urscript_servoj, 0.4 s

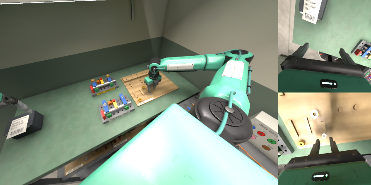R joints 90 84 -102 122 -97 80 -130, 427 -436 926, -1 0 -100, -19 -98 0, 34. L joints 98 48 -86 105 -82 98 -123, 567 237 1093, 0 0 -100, 0 -100 0, 110. Torso joints 650. Base. Head -40 48. Camera 115 -52 1439, 51 -43 -75, -64 -77 0
servoj([1.5662, 1.4723, -1.7834, 2.1340, -1.6848, 1.3920, -2.2775]) # right
rq_move(177) # right
servoj([1.7092, 0.8430, -1.5068, 1.8304, -1.4389, 1.7072, -2.1420]) # left
rq_move(0) # left
set_torso([0.650])
set_base([0.000, 0.000, 0.0000])
set_head([-0.6949, 0.8428])

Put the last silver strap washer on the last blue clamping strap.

servoj([1.5471, 1.4679, -1.7916, 2.1321, -1.7093, 1.3669, -2.2705]) # right
set_base([0.000, 0.000, 0.0001])
